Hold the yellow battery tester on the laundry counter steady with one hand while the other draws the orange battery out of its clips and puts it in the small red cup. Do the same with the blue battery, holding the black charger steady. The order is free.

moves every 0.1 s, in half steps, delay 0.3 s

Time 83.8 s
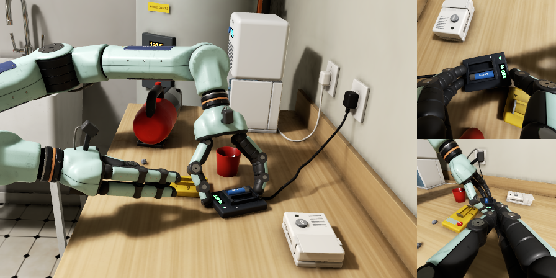C523 R479597424591524534535501406000t500519677i515526692m485526692e337540392 L516611440524583449405508469094t500560677i515449678m485439678e412564489

R559518518512492497500t500525480i500492499m500491499
R557516517509492496500t500526478i500490499m500489499
R550514514509492496500t500526478i500489499
R539510510508494498500t500524479i500490499
R526506507506496499500t500526476m500490499
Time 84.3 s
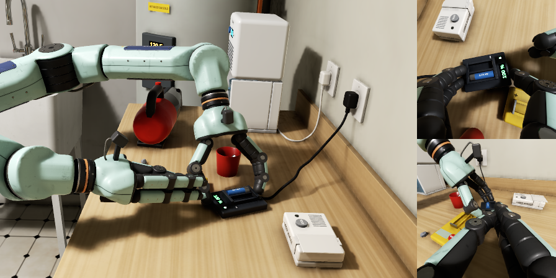C523 R492601429589520541540508409000t500520676i515526692m485526692e349554383 L516611440524583449405508469094t500560677i515449678m485439678e412564490

R513500503t500523479
Rt500525477i500491499m500491499
Rt500525477
R500500498t500525477
Rt500522479
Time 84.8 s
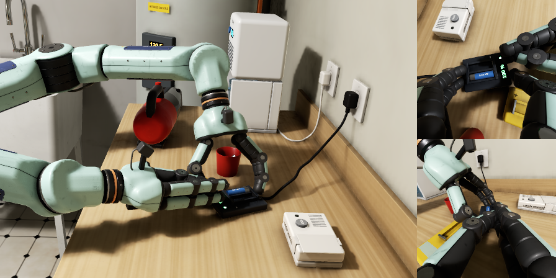C523 R501603431588516546544512411000t500519675i515526692m485526692e358570375 L516611440524583449405508469094t500560677i515449678m485439678e412564490

Rt500521480
R500500500t500522479
R505504503t500522480
R511508502500502500500t500523480
R510510500
R506514501t500523480
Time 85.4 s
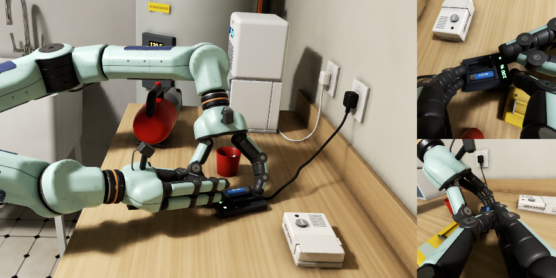C523 R502604432587516546544512411000t500518674i515524691m485525691e358570374 L516611440524583449405508469094t500560677i515449678m485439678e412564489

R502512502
R500514500
R500514498
R500520500
R500524500
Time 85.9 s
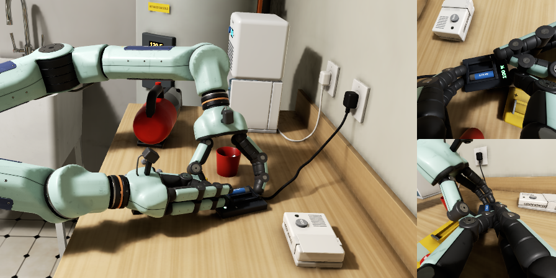C523 R504606432588516545543512411000t500518674i515524691m485525691e360578373 L516611440524583449405508469094t500560677i515449678m485439678e412564489

R498528498
R498534498t500522480
R498538498t500523480m500492499
R498540498t500522480m500490499
Rt500523480m500489498
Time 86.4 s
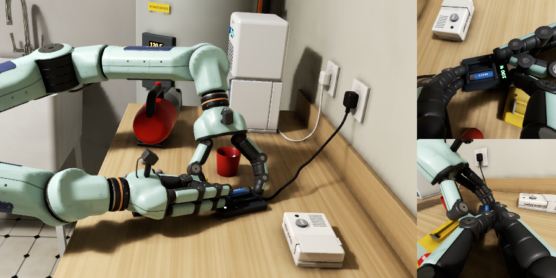C523 R504607432588514545544511411000t500518674i515524691m485524691e360580374 L516611440524583449405508469094t500559677i515448678m485438678e413565489

Rm500488498
R498538500m500487497
Rm500486497
Rm500484496
Rm500487498 L499498496t500489499i500511500m500514500
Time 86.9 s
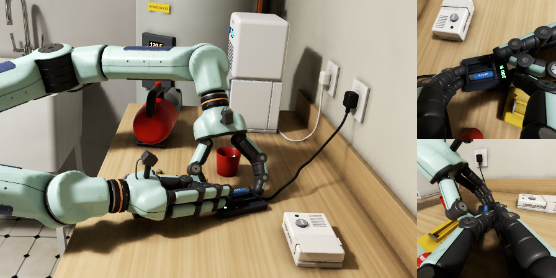C523 R504607432589513544543510410000t500518674i515524691m485523691e360581374 L516611440524583449405508469094t500559677i515448678m485438678e413565489

Rt500523480m500486497 Lt500496500i500504500m500505500
Rt500522480m500485497 L499498496500502502500t500501500i500499500m500499500
Rt500523480m500480496
Rt500522480m500481497 Lt500501500
Rt500524479m500480496 Lt500502500i500499500m500501500
R496538501502500508500t500526477m500479495 Lt500504500i500498500m500499500
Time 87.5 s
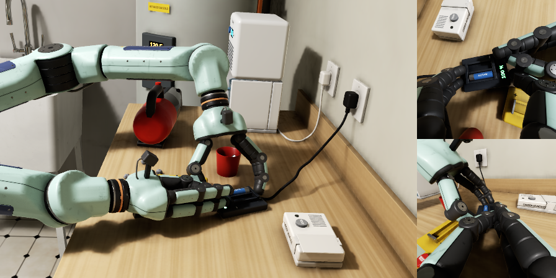C523 R504607432589513544543510410000t500518673i515524691m485522691e360582374 L516611440524583449405508469096t500559677i515446678m485436678e413565489

Rt500530474m500477495 Lt500509500i500492500m500495500
Rt500537476m500476495 Lt500512499i500484500m500491500
Rt500536476m500474494 Lt500512499i500487500
Rt500532478m500483496 Lt500509499i500493500m500498500
Rt500525473m500492499 Lt500501500i500499500m500502500
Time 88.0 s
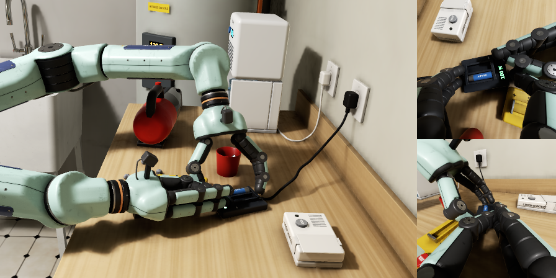C523 R504607432589513544543511410000t500518673i515524691m485522691e360582374 L515611439523583449405508470101t500562677i515443678m485433678e413564489

Rt500520477i500489499m500494499 L504504501t500497500i500501500m500504500
R499538496t500519478m500498500
Rt500523477i500489499m500495499 Lt500497500m500503500
Rt500528473i500490499m500495499 L503502495m500503500
R498538498t500532470m500494499 L503502497
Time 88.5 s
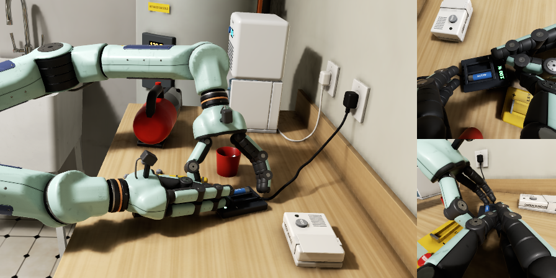C523 R504607432589513545544511411000t500522674i515528692m485525691e360581374 L515611440523583449405508470119t500572676i515431678m485428678e413564489

Rt500536465m500496499 L502496502
Rt500536474 L501488506t500499501
Rt500535475 L497476513t500499501
R499538494t500531478 L496470519
Rt500521477 L495466524t500501500
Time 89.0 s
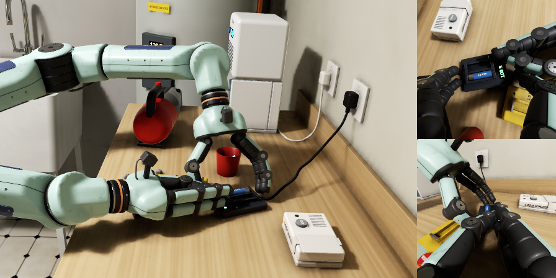C523 R504607432588512545544511411000t500521673i515527692m485525691e360581374 L515611440523583449405508470115t500569676i515432678m485432678e413564489

Rt500519479i500488499 L495468524
Rt500519479 L496474519
Rt500524477i500489499 L499482513
Rt500523479 L501492506
Rt500523480
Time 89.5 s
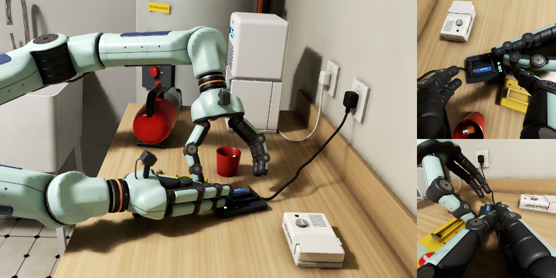C523 R504607433588512545544511411000t500522674i515528692m485526691e360581374 L514602445523583449405508469114t500569677i515432678m485432678e411559489

R499538494t500523479
Rt500524479
hold
Rt500524480
hold
L504504501
L504506501
L504506501
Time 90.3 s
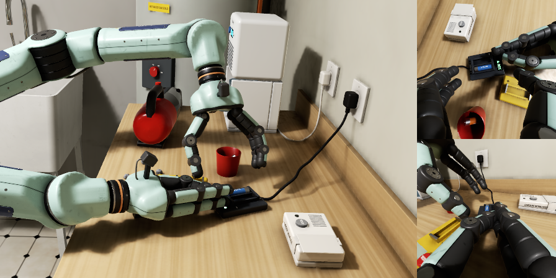C523 R504607432588512545544511411000t500520674i515526691m485524691e360582374 L513599447523583449405507469115t500569677i515432678m485432678e410557489

hold
hold
L504500499500494502500t500499499i500501500m500502500e500504502
L506498499501488504500t500496499i500505500m500506500
L507498496502482508500t500492500i500508500m500509500
R497538497 L509496496502476510500t500490500i500511500m500511500
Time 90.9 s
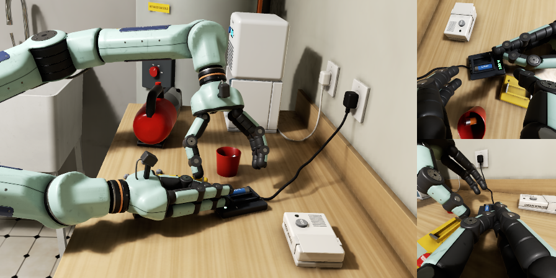C523 R504607432588512545544511411000t500520674i515526691m485524691e360582374 L513600447523583449405507469115t500569677i515432678m485432678e411557489

L511494496504472511500t500491500i500512500m500511500
L509494496504470511500t500493500i500512500m500512500
L509494494503470512500t500495500i500512499m500512498
L509494496503470512500t500495500i500512493m500512492
L511496496504470511500t500493500i500512488m500512487
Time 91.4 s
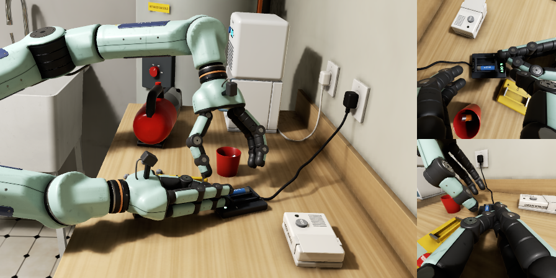C523 R504607432588512545544511411000t500520674i515526691m485524691e360582374 L515598446526586455412502453094t500559676i515443678m485443678e411555487

L509496494504470511500t500492498i500511485m500511485e508486482
L507498494504470511500t500490493i500510488m500510489
L507500496504470511500t500489488i500510493m500510495
L507498494504470511500t500489484i500510497m500510498
L507500492503470514500t500490489i500510500m500511500
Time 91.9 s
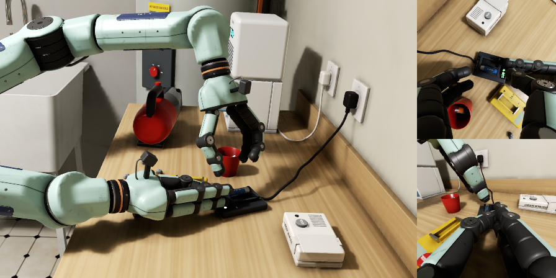C523 R504607432588512545544511411000t500520674i515526691m485524691e360582374 L517597445527590466429495430065t500550676i515462667m485463665e412549483

L507502492503470514500t500492494i500511500m500511500
L507502494504470511500t500493498i500505500m500505500
L505504495504470511500t500494500i500505500m500505500
L505504493504470511500t500495500i500504500
L505504493504470511500t500494500e517498474
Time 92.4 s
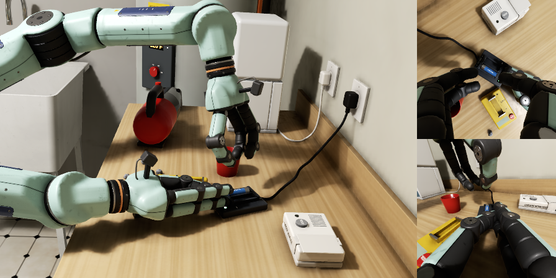C523 R504607432588512545544511411000t500520674i515526691m485524691e360582374 L518596444525594476452490413034t500533659i515477660m485478660e415545477

L505506493504470511500t500494500i500502500
L503510493503470512500t500494500
L503508493503470512500t500495500
L505508495505470513500t500499499i500501499m500501499
L505510495505470513500t500496497i500504498m500504498
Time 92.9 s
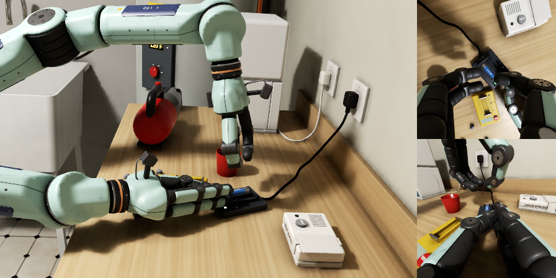C523 R504607432588512545544511411000t500520674i515526691m485524691e360582374 L519597442521597486480490402019t500525659i515483660m485483660e419544469

L505512493504470511500t500498500i500500499m500501500
L503514495504470511500t500497499i500502499m500502499
L505518495504470511500t500499501i500498501m500498501
L505520495503470512500t500500501
L505522497503472512500
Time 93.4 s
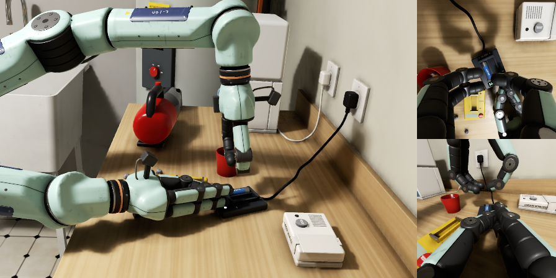C523 R504607432588512545544511411000t500520674i515526691m485524691e360582374 L519599441513599494509493401012t500519657i515485659m485485659e424544460

L503520497504474511500
L503518497504480509500
L503512497501486506500
hold
L502504502500498502500
